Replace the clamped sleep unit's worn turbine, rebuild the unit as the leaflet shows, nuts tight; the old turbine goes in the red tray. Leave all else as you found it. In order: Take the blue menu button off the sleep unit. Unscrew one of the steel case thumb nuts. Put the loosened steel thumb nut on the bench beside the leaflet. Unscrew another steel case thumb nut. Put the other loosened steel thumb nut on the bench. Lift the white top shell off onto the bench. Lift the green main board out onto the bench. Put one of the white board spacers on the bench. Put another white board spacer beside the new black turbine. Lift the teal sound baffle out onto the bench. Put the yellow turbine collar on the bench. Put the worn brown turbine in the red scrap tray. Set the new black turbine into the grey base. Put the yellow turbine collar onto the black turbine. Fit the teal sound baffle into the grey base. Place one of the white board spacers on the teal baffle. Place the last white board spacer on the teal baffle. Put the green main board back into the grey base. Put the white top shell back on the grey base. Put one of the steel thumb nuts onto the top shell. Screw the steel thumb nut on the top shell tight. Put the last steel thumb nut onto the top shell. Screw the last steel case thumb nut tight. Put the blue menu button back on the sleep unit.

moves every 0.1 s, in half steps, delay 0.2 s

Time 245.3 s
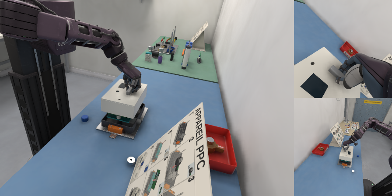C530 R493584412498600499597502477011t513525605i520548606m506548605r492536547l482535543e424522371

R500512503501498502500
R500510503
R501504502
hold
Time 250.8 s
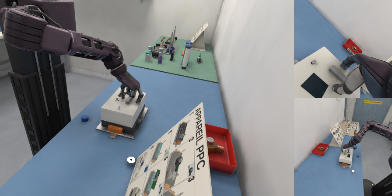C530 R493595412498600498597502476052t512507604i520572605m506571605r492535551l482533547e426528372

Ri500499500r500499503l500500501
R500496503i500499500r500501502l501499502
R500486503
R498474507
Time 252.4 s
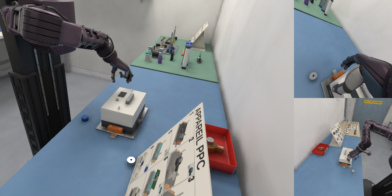C530 R477592448500600499595500532051t512507605i520571605m505571605r492534555l482533550e436528379

R484556535
R494570515
R497568502500500500500
R500554500
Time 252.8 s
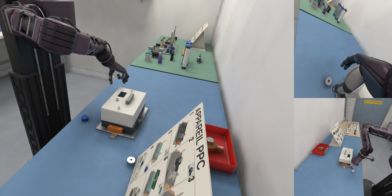C530 R474603457500600500591500542051t512507605i520571605m505571605r492534555l482533550e440537383

R500532500
R500516503
hold
hold
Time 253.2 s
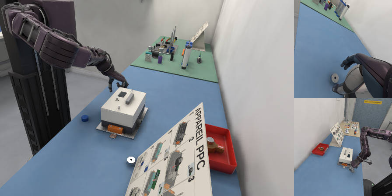C530 R474611456500600500591500542051t512507605i520571605m505571605r492534555l482533550e440543384

hold
R500510503t500504500i500495500m500495500
R498520501
R498528501i500495500m500495500
R498528501t500504500i500495500m500495500
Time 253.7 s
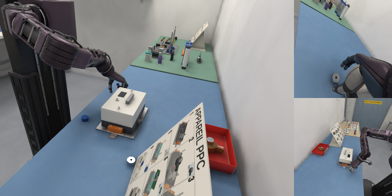C530 R474613456500600500591500542046t512509605i520568605m505568605r492534555l482533550e439545384

R498526501t500504500i500495500m500495500e501514504
R497524502t500504500i500495500m500495500
R500514503499500498500t500504500i500495500m500495500
R500506503t500505500i500495500m500495500
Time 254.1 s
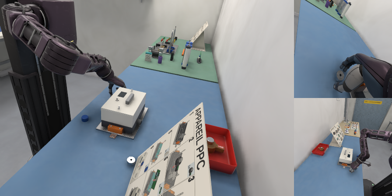C530 R473618456500600500591500542036t512514605i520562605m505562605r492534555l482533550e439549384

Rt500505500i500495500m500495500
Rt500505500i500495500m500495500
Rt500505500i500495500m500495500
Rt500506500i500495500m500495500
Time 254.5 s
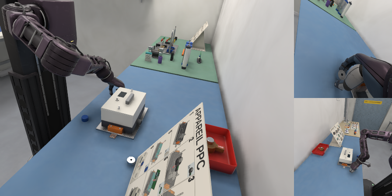C530 R473619456500600500591500542025t512519605i520556605m505556605r492534555l482533550e439549385

Rt500506500i500495500m500497500
Rt500501500m500501500
Rt501508498i499497499m500496498
R500498503t501515496i499494498m500493497r500500498l500500498
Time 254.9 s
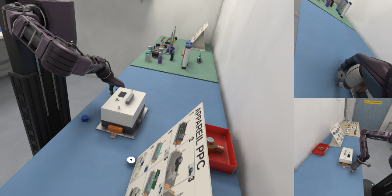C530 R473619456500600500591500542020t512521605i520552606m505554606r492534555l482533550e439549385

R500484503t502518494i498493497m500491496
R500462503t501514496i499494498m499493498r500500497l501500498
R498438501m499493497l501500498
R500422503r500500498
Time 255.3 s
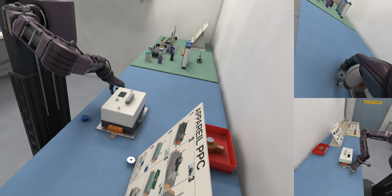C530 R473616456500600500591500542018t513523605i520552605m506554605r492534553l482533548e439547384

R501418502r500500498l500500498e502432496
R505426496
R518440478500504500500t501516495i499493497m500492497r500500498l500500498
R535454460500508500500t501517494i498492497m500491496r500500498
